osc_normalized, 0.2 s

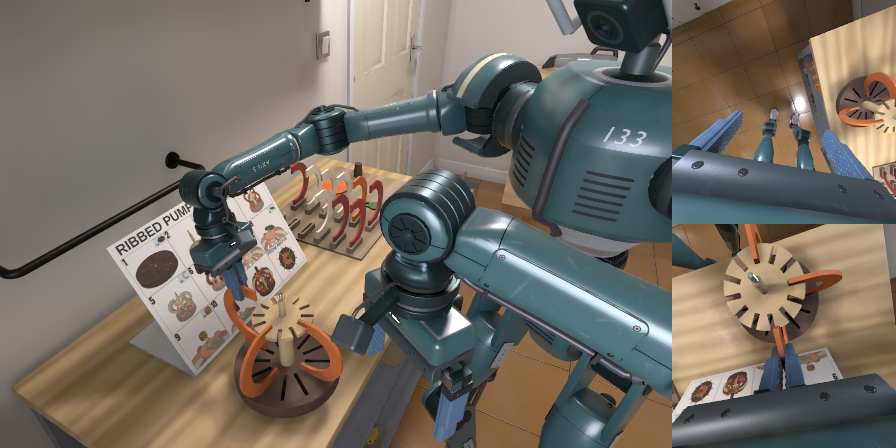R 545 -287 177, -11 19 -98, 87 49 -1, 6. L 477 109 327, 0 0 -100, 0 -100 0, 110. Base. Camera 686 334 719, -41 -73 -54, -87 49 -1

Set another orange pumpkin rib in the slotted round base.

[-0.025, 0.008, -0.024, 0.000, 0.000, 0.000, 1.00, 0.000, 0.000, 0.000, 0.000, 0.000, 0.000, -1.00, 0.000, 0.000, 0.000]
